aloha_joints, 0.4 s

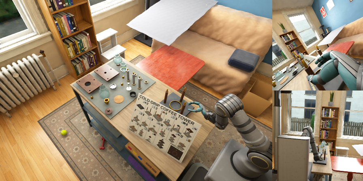R joints 0 52 -30 135 -16 -89 102, 474 -133 152, 83 50 -23, 52 -85 3, 38, tips 13 14 104, 18 64 106, 3 65 106. Torso joints 587. Base. Camera 284 579 1063, 46 -47 -75, -72 -70 -1
[-0.001, 0.901, -0.523, 2.358, -0.272, -1.547, 1.787, 0.47, 0.013, 0.014, 0.104, 0.018, 0.064, 0.106, 0.003, 0.065, 0.106, 0.587, 0.000, 0.000, 0.000]

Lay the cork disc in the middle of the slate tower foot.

[-0.061, 0.830, -0.726, 2.370, -0.573, -1.648, 1.675, 0.47, 0.013, 0.014, 0.105, 0.018, 0.064, 0.105, 0.003, 0.065, 0.105, 0.587, 0.000, 0.000, 0.000]
